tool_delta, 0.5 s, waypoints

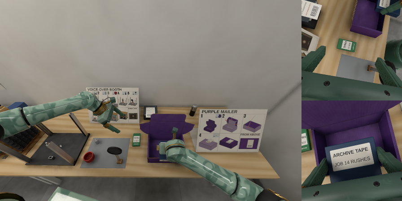R 97 595 279, 0 87 48, 100 0 0, 102. L -181 494 378, 56 83 2, 3 1 -100, 110. Base. Camera 732, 0 66 76, 100 0 0

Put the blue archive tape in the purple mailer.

R529504578501500501490 L500500500 B500500500
